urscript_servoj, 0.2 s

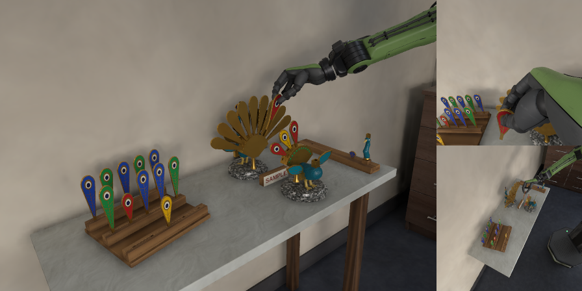R joints -23 57 97 -10 113, 483 -427 1076, 60 46 -65, 70 -70 16, 0, tips 15 40 124, 23 54 125, 6 54 126, -10 37 61. Torso joints 926. Base. Camera 527 517 1317, 13 -92 -37, -99 -12 -6
servoj([-0.4045, 0.9901, 1.6862, -0.1819, 1.9739])
rq_move(255)
set_thumb([0.015, 0.040, 0.124])
set_index([0.023, 0.054, 0.125])
set_middle([0.006, 0.054, 0.126])
set_ring([-0.010, 0.037, 0.061])
set_torso([0.926])
set_base([0.000, 0.000, 0.0000])

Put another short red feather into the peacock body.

servoj([-0.4802, 1.0832, 1.7446, -0.2100, 2.0726])
set_thumb([0.016, 0.051, 0.120])
set_index([0.022, 0.050, 0.123])
set_middle([0.006, 0.048, 0.123])
